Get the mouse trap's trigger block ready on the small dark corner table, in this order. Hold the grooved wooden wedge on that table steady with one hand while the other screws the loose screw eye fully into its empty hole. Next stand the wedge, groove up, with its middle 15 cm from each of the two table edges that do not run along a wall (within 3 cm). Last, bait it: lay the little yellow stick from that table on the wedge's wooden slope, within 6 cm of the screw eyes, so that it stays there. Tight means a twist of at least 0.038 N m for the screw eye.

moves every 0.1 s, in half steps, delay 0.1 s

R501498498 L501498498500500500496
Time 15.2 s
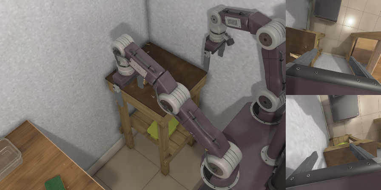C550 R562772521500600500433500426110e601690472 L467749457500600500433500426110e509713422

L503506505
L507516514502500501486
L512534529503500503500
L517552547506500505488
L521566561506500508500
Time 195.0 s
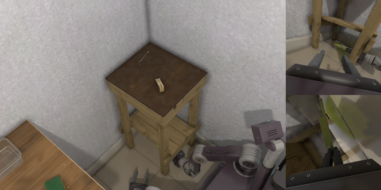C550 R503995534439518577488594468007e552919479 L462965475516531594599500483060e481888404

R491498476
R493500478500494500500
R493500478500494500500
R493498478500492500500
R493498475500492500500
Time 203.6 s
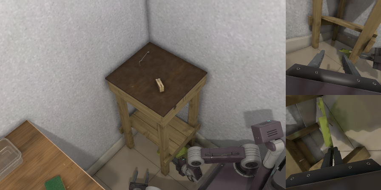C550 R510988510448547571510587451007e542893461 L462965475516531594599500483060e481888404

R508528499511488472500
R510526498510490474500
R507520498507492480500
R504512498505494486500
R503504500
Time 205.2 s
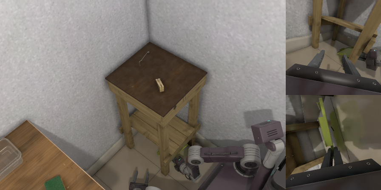C550 R508995518450546573529589464007e543900468 L462965475516531594599500483060e481888404

R496512510
R499510502
R504504495
R504498493498500499500
R506496487497500497500
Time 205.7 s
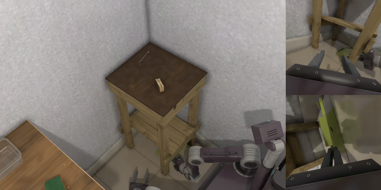C550 R508998518450546573529589464007e544903468 L462965475516531594599500483060e481888404

R509494484497500497500
R511494481495500496500
R511492481495502496500
R511492478495502496500
R511492478495500496500
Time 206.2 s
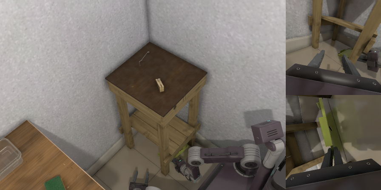C550 R511996513452550572531586461007e542898464 L462965475516531594599500483060e481888404

R511492478495500496500
R511492481495502496500
R511490481494504495500
R510490479494502495500
R511490481494502495500
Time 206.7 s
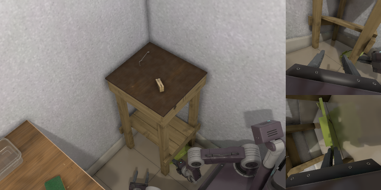C550 R514994507455556570534583456007e542893460 L462965475516530594599500483060e481888404

R513490482494502495500
R513490482491504495500
R513488485490504494500
R515488486489504491500
R517486486489502491500
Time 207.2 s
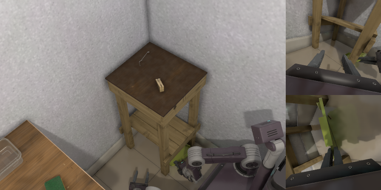C550 R517992503461564566538577448007e541885458 L462965475516530594599500483060e481888404

R516486488489502491500
R515486489490502494500
R512490492491502495500
R510494495495502496500
hold
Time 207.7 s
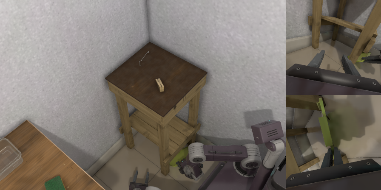C550 R521989500465571561541570442007e542878459 L462965475516530594599500483060e481888404

hold
R500498500
hold
hold
hold
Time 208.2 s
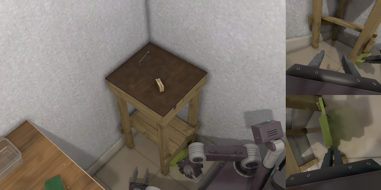C550 R521989500466571561541570442007e542877458 L462965475516531594599500483060e481888404

R500498500
hold
R504496501498500499500
R509496502
R512494505497500497500
R513494503495500496500
R517492502494500495500
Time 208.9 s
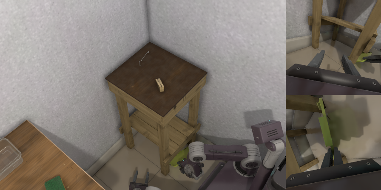C550 R523988501467573560542568440007e543875460 L462965475516531594599500483060e481888404

R518492500492500493500
R516490500491500495500
R517490499491500495500
R517490499491500492500
R518490500491500492500
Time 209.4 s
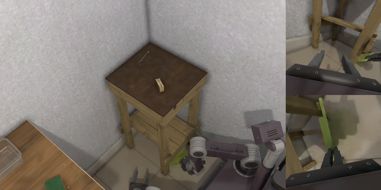C550 R527987501470578555546562436007e544870464 L462965475516530594599500483060e481888404

R518490500491500492500
R517490502492500493500
R516492500491500492500
R517492502490502494500
R517492502490502494500
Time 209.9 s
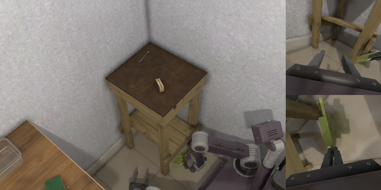C550 R531984501476584548550553432007e547863468 L462965475516530594599500483060e481888404

R518492500491500492500
R518490500491500492500
R518492500490500494500
R517492502490500494500
R517492502492500493500
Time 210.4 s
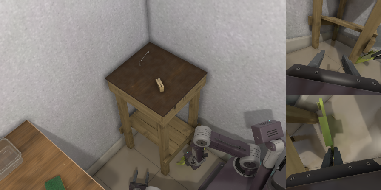C550 R536982501482590539553542426007e551857474 L462965475516530594599500483060e481888404

R516492500492500493500
R517494499492500493500
R513496501494500495500
R508496499495500496500
R506498500
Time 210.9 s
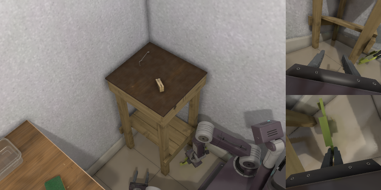C550 R540981501487593534555535424007e553854476 L462965475516531594599500483060e481888404

R503494500
R499490502
R494480500
R491468498
R492460493502500501500
